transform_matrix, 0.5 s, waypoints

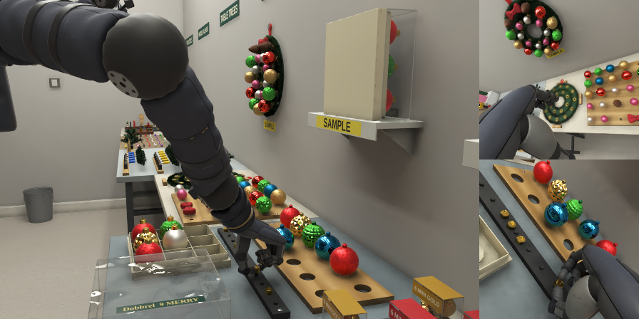R 449 -424 4, 0 0 -100, 99 -10 0, 4, tips 17 33 106, 18 59 108, 7 44 72, -9 40 64, -21 39 57. L 559 169 427, 0 0 -100, -100 0 0, 96, tips 15 12 123, 21 -106 124, 4 -106 125, -13 -107 122, -28 -104 102. Base. Camera -111 -965 377, 68 72 -18, 73 -69 0
right matrix: 0.100 0.995 0.002 0.449 0.995 -0.100 -0.002 -0.424 -0.002 0.002 -1.000 0.004; gripper: 0.004; thumb: 0.017 0.033 0.106; index: 0.018 0.059 0.108; middle: 0.007 0.044 0.072; ring: -0.009 0.040 0.064; little: -0.021 0.039 0.057
left matrix: 0.000 -1.000 -0.003 0.559 -1.000 0.000 0.000 0.169 0.000 0.003 -1.000 0.427; gripper: 0.096; thumb: 0.015 0.012 0.123; index: 0.021 -0.106 0.124; middle: 0.004 -0.106 0.125; ring: -0.013 -0.107 0.122; little: -0.028 -0.104 0.102
base: 0.000 0.000 0.000

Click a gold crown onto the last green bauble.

right matrix: 0.100 0.995 0.002 0.534 0.995 -0.100 -0.002 -0.418 -0.002 0.002 -1.000 0.038; gripper: 0.001; thumb: 0.017 0.035 0.105; index: 0.018 0.056 0.106; middle: 0.007 0.044 0.069; ring: -0.010 0.041 0.061; little: -0.021 0.040 0.055
left matrix: 0.000 -1.000 -0.002 0.559 -1.000 0.000 0.000 0.170 0.000 0.002 -1.000 0.427
